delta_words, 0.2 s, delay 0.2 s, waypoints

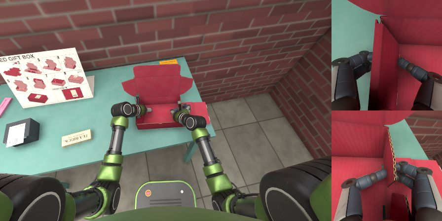R 91 795 488, 9 58 81, 97 -23 6, 0, tips 0 -6 126, 12 9 131, -12 6 129. L -157 799 473, -13 84 53, 99 12 6, 32, tips 0 31 132, 12 -19 129, -12 -17 129. Base. Camera 816, 0 86 50, 100 0 0

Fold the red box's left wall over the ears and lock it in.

R left 1 down 8 near 1 tipaway 4 ccw 1t500514489i500485490m500488493 L left 3 up 1 away 1 tipright 1 close 31t500481491i500512494m500511494 B500500500
